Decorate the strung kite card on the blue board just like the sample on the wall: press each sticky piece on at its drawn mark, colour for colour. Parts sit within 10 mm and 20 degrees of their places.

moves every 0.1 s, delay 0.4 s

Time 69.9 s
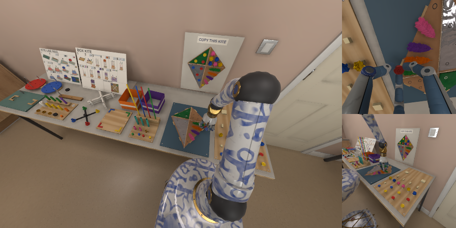C553 R561675357500600499444501583020t500482647i515509646m484509647e553548306

R465510540m509495496
R473517530i493496497
R483521519t500505498i495497498m507496497
R493519510t500502499i498499499m502498499
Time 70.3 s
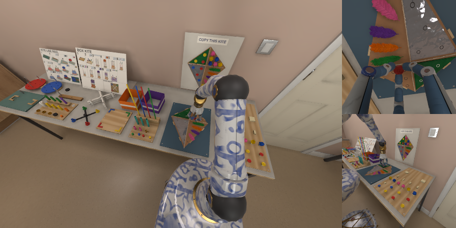C553 R543676377500600499444501583020t500482647i515509646m484509647e544557316

R498513504t500499500i500500499m499500500
Rt500498500i501501500m498500500
R501501499t500498500i502501500m498501500
Rt500498500i502501500m498501500
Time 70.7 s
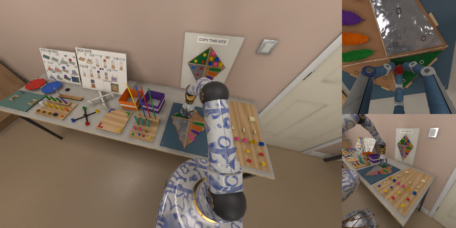C553 R533683388500600499444501583020t500482647i515509646m484509647e537569324

Rt500496500i504502500m497502500
hold
R501496500
R503492500
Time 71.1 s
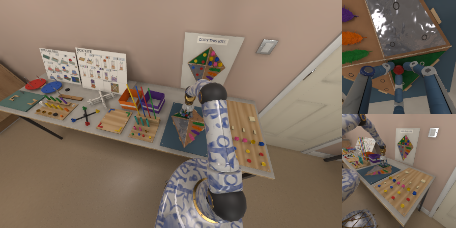C553 R533686389500600500444500583024t500480647i517510646m482510647e537572326

R509493501
R516497502
R515502502
R509504501
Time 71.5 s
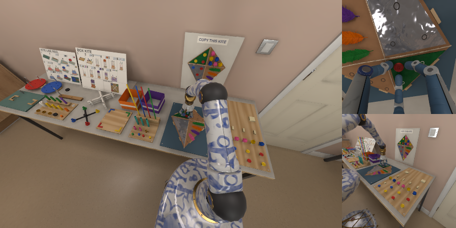C553 R533685389500600500444500583031t500476647i520512646m479511647e537571326

R503504500
R501504500
R500503500
Ri501500501
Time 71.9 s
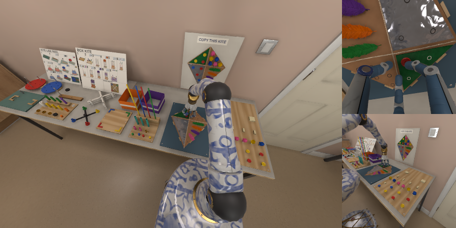C553 R538684389500600500444500583032t500476647i520512646m479512647e540571326

Ri501501501
hold
Rt500499500i503502502m499501500
R502495497t500497500i505503502m498502500
R505486493i506504502
R513478484i503502500
R522474473i500500499
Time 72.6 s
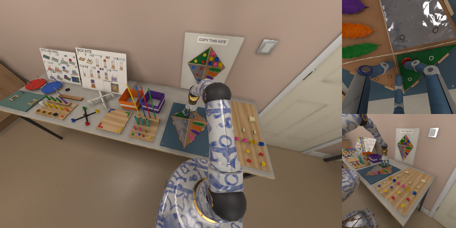C553 R539685390500600500444500583031t500476647i520511646m479512647e541571326

R530481462e512468476
R536491455
R538497452
R539499450
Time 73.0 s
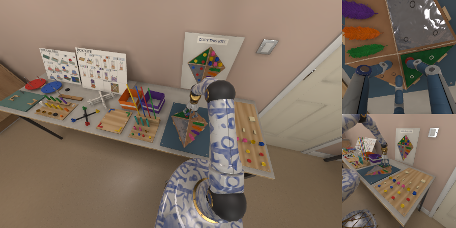C553 R542680386500600500444500583039t500473647i525514648m477513647e542566323

R539499450
R539499450
R539500451
R540500451
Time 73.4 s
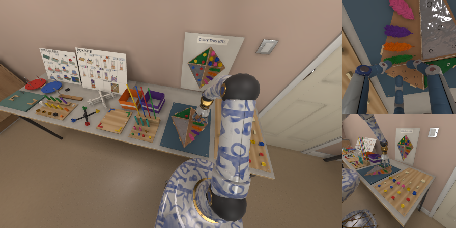C553 R556675367500600501444499583038t500473647i524514647m477513647e549553312

R540500451
R539500450
R539500450
R539500451
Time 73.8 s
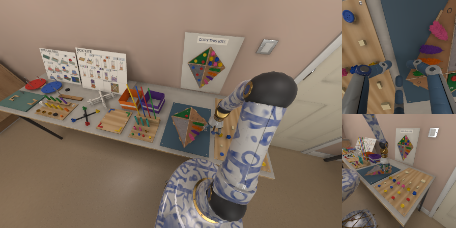C553 R573675346500600501444499583038t500473647i524514647m477513647e559545301

R535503456
R530507462
R522511472
R514511484
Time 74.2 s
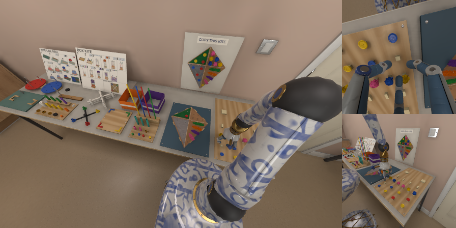C553 R590675324500600501444499583038t500473647i524514647m477513647e569541290

R506507493
hold
hold
hold
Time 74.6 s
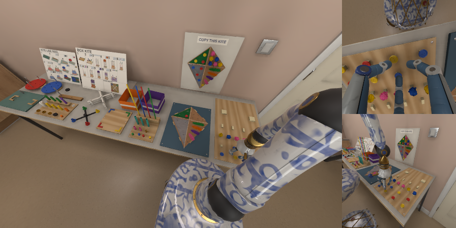C553 R603678307499600500444499583038t500473647i524514647m477513647e578541283

R500508500
R499516499
R500518499
R500514499t500504500i498498500m503498500
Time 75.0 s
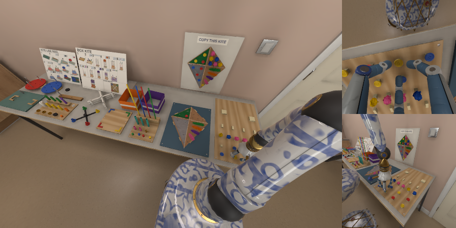C553 R604679305500600500444500583038t500473647i524514647m477513647e580542283

R500508500t500506500i496497500m505497500
hold
Rt500506500i495498500m505497500
Rt500506500i495498500m505497500
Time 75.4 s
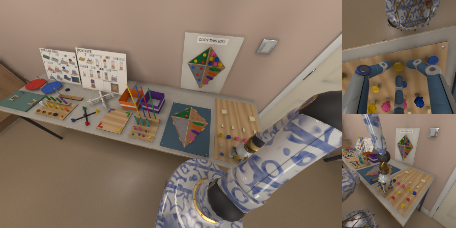C553 R604685305500600500444500583038t500473647i524514647m477513647e583546286

Rt500506500i495498500m505497500
Rt500501500i495497500m501499500
Rt500500499i495497500
Rt500505498i498498499m505497498
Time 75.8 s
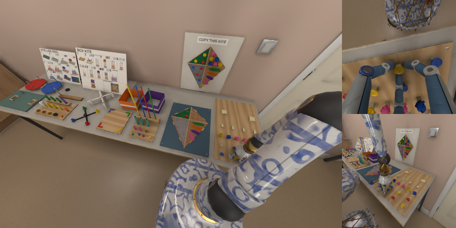C553 R604687305500600500444500583027t500479647i520511647m482511647e585547288

Rt500509497i495497497m509495496
hold
hold
R499499500t500507497i495497497m508495496
R499492500i494496497
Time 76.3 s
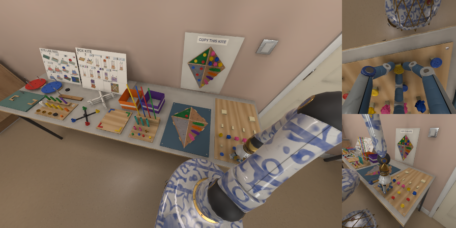C553 R604687305500600500444500583021t500482647i515509647m484509647e584547287

R500485500t500508497i493496497m509494496
R500484500t500506497i494496497m507494496
R500486500
R500492500
hold
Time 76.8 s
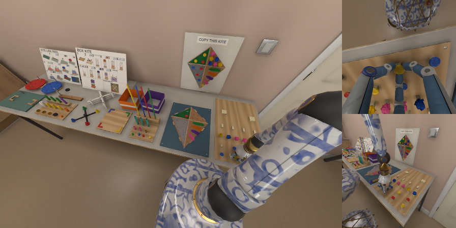C553 R604684305500600500444500583020t500483647i516509647m485510647e584546287

R500500500
hold
R499499501
R494494506
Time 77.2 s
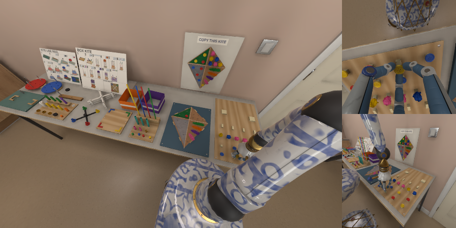C553 R604680305500600500444500583020t500483647i516509646m485509647e580543283

R487489513
R476489524
R466493535
R459497542
R455499545e471503525
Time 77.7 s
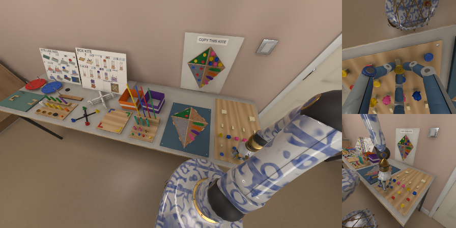C553 R603679306500600500444500583020t500483647i516509646m484509647e578542283

R454500546
R454500548t500507497i493497496m507493496
R454500547t500507498i493497497
R453500546i494497497m507494497
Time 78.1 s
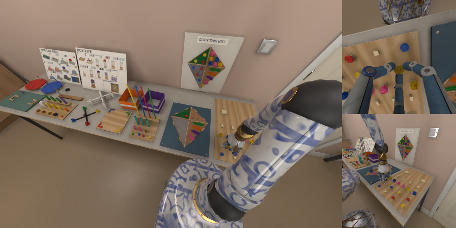C553 R590676320500600500444500583020t500483647i516509646m485509647e569541289

R453500547i494496497m508494496
R454500547t500508497i493496497m509494496
R455500546t500509496i492495496m510493495
R454500546
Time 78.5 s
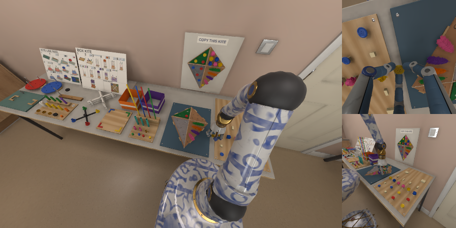C553 R570676341500600499445501583020t500482647i515509646m484509647e556544300

R454500547
R455500547
R456503546
R458508543
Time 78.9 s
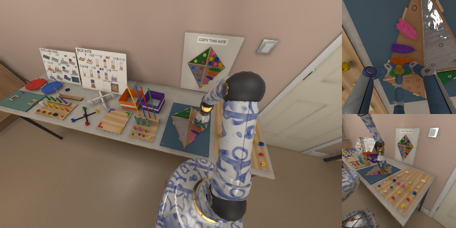C553 R550676361500600499444501583020t500483647i515509646m484509647e545551310

R468517533
R479523522t500506497i494496497m508495496
R490520512t500502499i498499499m503498499
R497514505t500499500i501500500m499500500
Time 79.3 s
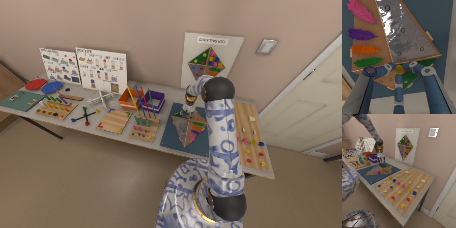C553 R530676382501600499444501583020t500483647i515509646m484509647e535562319

R500507500t500499500i501501500m499501500
Rt500498500i502501500m498501500
Rt500498500i502501500m498501500
R501500500t500494500i505503500m495502500
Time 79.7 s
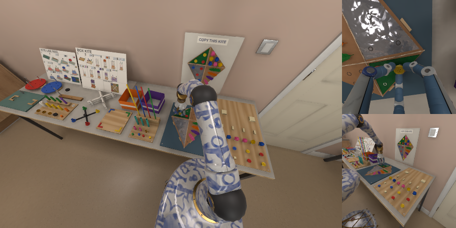C553 R519684392501600499444501583020t500482647i515510646m484509647e529575326

Rt500495499i504502500m495502499
Ri502501500
R501498500t500499499m499501499
R502494500
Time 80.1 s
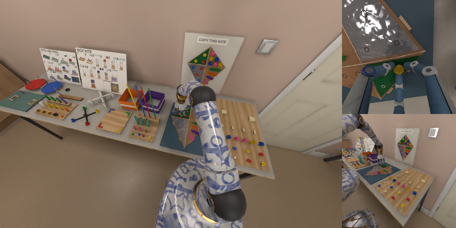C553 R519686392500600500444500583024t500480647i517511646m482511647e529576327

R505492500m501500500
R512495501
R515499501
R510502501
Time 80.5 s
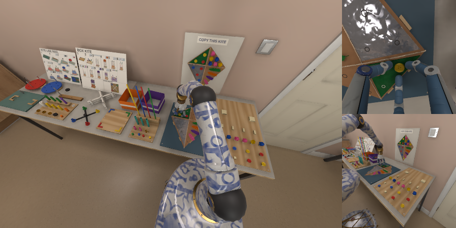C553 R519686393500600500444500583033t500475647i520512646m478512646e530576327

R504504500
R501505500
R501504500
hold
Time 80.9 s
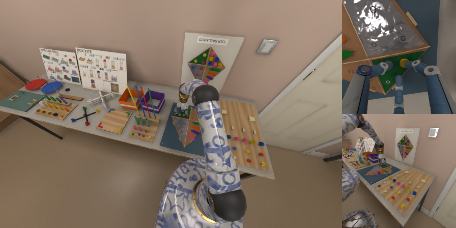C553 R524684393500600500444500583033t500476646i520512646m479512646e532574327

Ri501500501
hold
hold
R503493498t500497500i504502501m498501500
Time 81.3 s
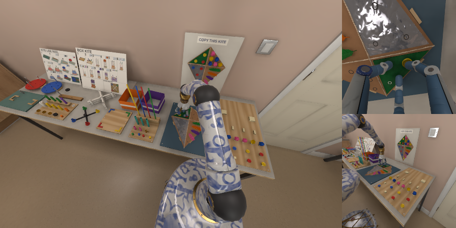C553 R525685393500600500444500583032t500476646i520512646m479512646e533575327

R508484494
R517477487t500498500
R528475479i501500500
R539483471
R546492466i499500500
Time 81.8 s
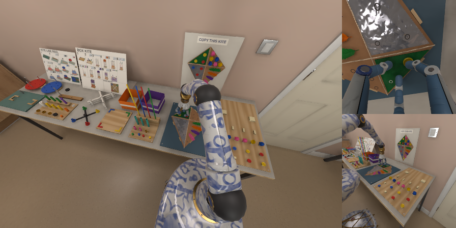C553 R526683392500600500444500583035t500474646i522513647m478513646e533574327

R549497464e522478482
R549498463e522481483
R549499463e524484483
R550500464e525486484
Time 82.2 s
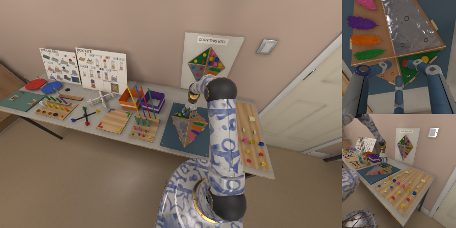C553 R539675382500600501444499583038t500473646i524514647m477513646e539562320

R550500464
R549499463
R549500463
R549500464
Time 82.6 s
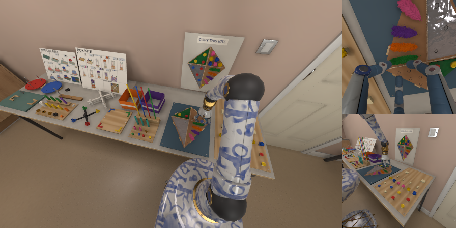C553 R561674366500600501444499583038t500473646i523514647m477513646e550553312

R550500464
R550500464
R550500463
R549499463
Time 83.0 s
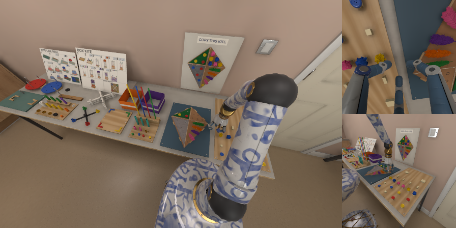C553 R582675350500600500444500583038t500473646i523514647m477513646e561548304

R548499464
R548501465
R543505468
R536508473
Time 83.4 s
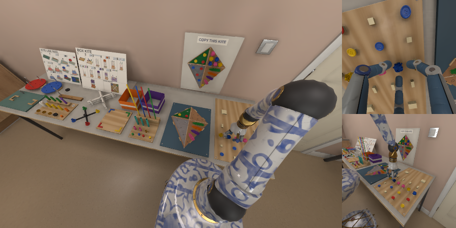C553 R604675334500600500444500583038t500473646i523514647m477513646e573547296

R524510482
R514510490
R506507496
hold
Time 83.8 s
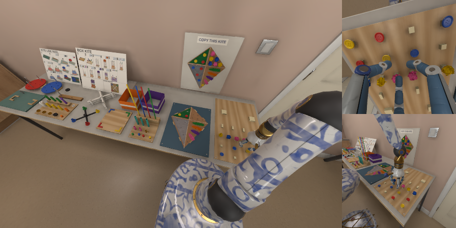C553 R623676319499600500444500583038t500473646i523514647m477513646e585548288

hold
hold
R500508500
R500516500
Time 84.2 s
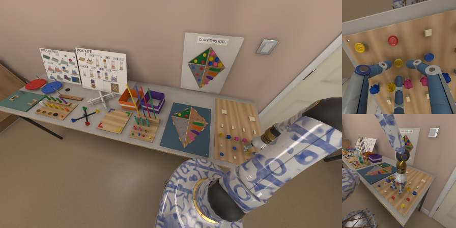C553 R628679315500600500444500583038t500473646i523514647m477513646e590551287

R500517500
R500514500t500502500i497498500m502499500
R500508500t500504500i495497500m504498500
Rt500504500
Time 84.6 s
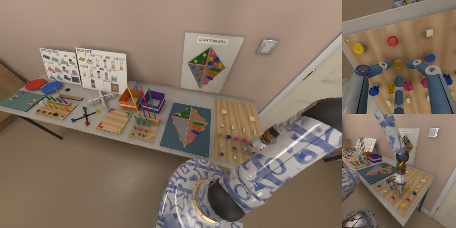C553 R628682315500600500444500583038t500473646i523514647m477513646e591552288

Rt500504500i495497500m504498500
Rt500504500i495497500m504497500
Rt500504500i495497500m504497500
Rt500504500i495497499m504497500
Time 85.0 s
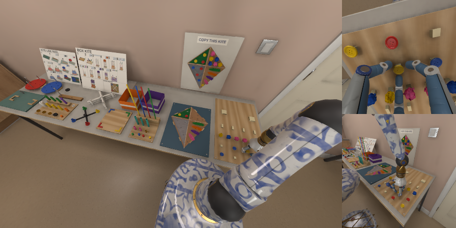C553 R628687315500600500444500583032t500475646i520512647m479512646e594555290

Rt500504500i495497499m502499500
Rt500502499i496497498m503498498
Rt500505498i492495496m508496496
Rt500506497i491494495m509495495
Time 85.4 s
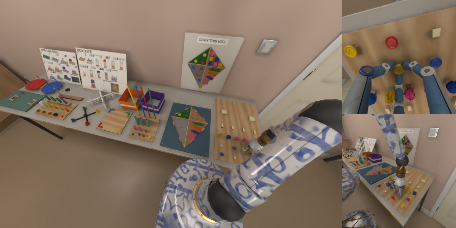C553 R628687315500600500444500583022t500480647i515509647m483510647e594555290

Ri491495495
R500498500
R500492500
R500486500i492496496m508496497
R500484500
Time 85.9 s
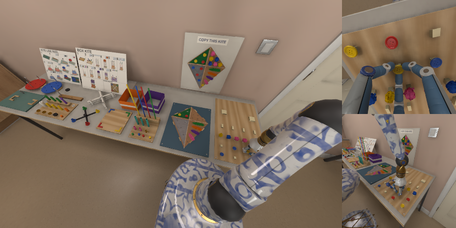C553 R628687315500600500444500583020t500481646i514508647m484509646e594555290

R500486500e491492497
R500492500e494495499
R500497500e498498500
Re499499500
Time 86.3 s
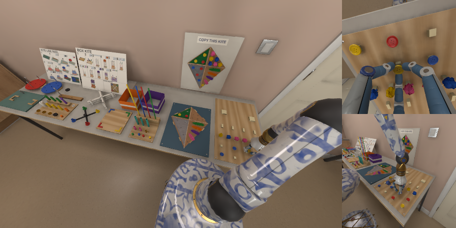C553 R629683315500600500444500583020t500481646i514508647m484509646e592553288

hold
R499499501
R494494505
R488490511
R477490521
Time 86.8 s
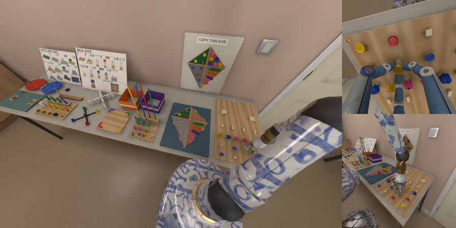C553 R628680315500600500444500583020t500481646i514508647m484509646e590551288

R468493530
R461496537
R457498540
R455500542
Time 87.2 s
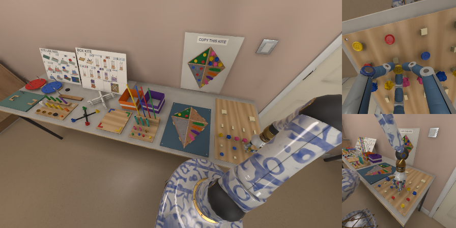C553 R626677317500600500444500583020t500481646i514508647m484509646e587549288

R455500542
R455500542
R454500541
R455500541
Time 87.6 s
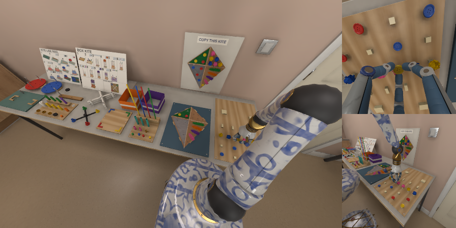C553 R610675333500600500444500583020t500481646i514508647m484509646e578548295

R455500541
R455500542
R455500542
R455500541
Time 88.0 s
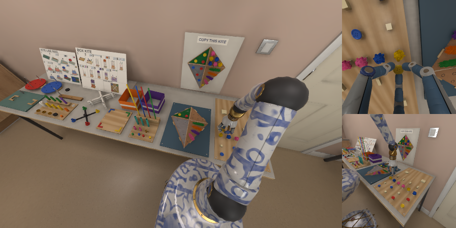C553 R590675351500600499444501583020t500481646i514508647m484509646e567550305

R456500541e474518520
R456500541
R455500542
R457503541
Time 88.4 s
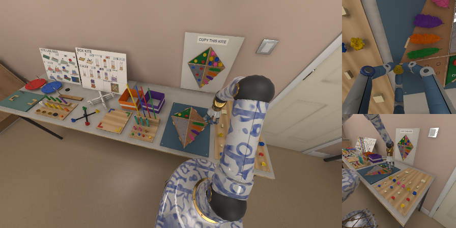C553 R571675370500600499444501583020t500481646i514508647m484509646e557556314

R459508539
R468516530
R479522520t500505498i494497498m506496498
R490520511t500502499i498499499m502499499
